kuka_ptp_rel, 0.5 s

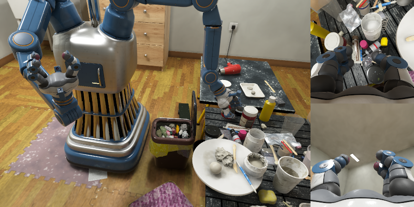R joints 6 112 49 53 -93 -106 66, 528 121 537, 19 13 97, 57 -82 0, 52, tips 0 -38 116, 15 36 117, -15 37 117. L joints 84 62 8 93 14 -36 54, 137 707 164, 6 64 -76, 92 -34 -22, 37, tips 0 31 116, 16 -28 117, -15 -30 117. Torso joints 14. Camera 984 480 777, -80 -14 -59, -18 98 1

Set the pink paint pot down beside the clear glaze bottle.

R: PTP_REL {A1 -0.03, A2 0.02, A3 0.01, A4 -0.05, A5 0.01, A6 0.01, A7 0.02}
R: GRIP(52.7)
L: PTP_REL {A1 0.10, A2 -13.88, A3 0.87, A4 18.88, A5 0.79, A6 -5.03, A7 1.56}
L: GRIP(38.1)
L: SET_index({index_x 0.0, index_y -1.2, index_z 0.6})
